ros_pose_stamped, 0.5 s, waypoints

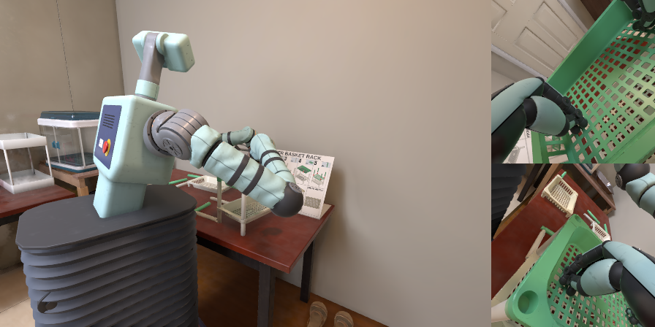R 416 -84 794, 0 1 -100, 0 100 1, 0, tips 13 46 101, 20 39 102, 4 34 100. L 566 -37 793, 0 -1 -100, -6 100 -1, 0, tips 11 -46 99, 17 -32 101, 4 -32 99. Base. Camera -164 -785 1109, 63 74 -24, 76 -64 2
right_pose: {position: {x: 0.4164, y: -0.0838, z: 0.7936}, orientation: {x: 0.001, y: 1.000, z: 0.003, w: 0.001}}
right_gripper: {position: 0.0000}
right_thumb: {thumb_x: 0.0133, thumb_y: 0.0464, thumb_z: 0.1007}
right_index: {index_x: 0.0200, index_y: 0.0390, index_z: 0.1019}
right_middle: {middle_x: 0.0044, middle_y: 0.0342, middle_z: 0.1004}
left_pose: {position: {x: 0.5659, y: -0.0370, z: 0.7930}, orientation: {x: -0.032, y: 0.999, z: -0.005, w: 0.002}}
left_gripper: {position: 0.0000}
left_thumb: {thumb_x: 0.0114, thumb_y: -0.0458, thumb_z: 0.0995}
left_index: {index_x: 0.0172, index_y: -0.0320, index_z: 0.1012}
left_middle: {middle_x: 0.0042, middle_y: -0.0317, middle_z: 0.0993}
base: {forward: 0.0000, left: 0.0000, turn_left: 0.000}

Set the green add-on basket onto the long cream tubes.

right_pose: {position: {x: 0.4139, y: -0.0843, z: 0.7778}, orientation: {x: 0.001, y: 1.000, z: -0.003, w: 0.002}}
right_thumb: {thumb_x: 0.0167, thumb_y: 0.0647, thumb_z: 0.0896}
right_index: {index_x: 0.0173, index_y: 0.0327, index_z: 0.0996}
right_middle: {middle_x: 0.0036, middle_y: 0.0292, middle_z: 0.0975}
left_pose: {position: {x: 0.5622, y: -0.0312, z: 0.7728}, orientation: {x: -0.032, y: 0.999, z: -0.001, w: 0.001}}
left_thumb: {thumb_x: 0.0157, thumb_y: -0.0612, thumb_z: 0.0900}
left_index: {index_x: 0.0157, index_y: -0.0282, index_z: 0.0990}
left_middle: {middle_x: 0.0042, middle_y: -0.0295, middle_z: 0.0980}
base: {forward: 0.0003, left: -0.0003, turn_left: 0.000}
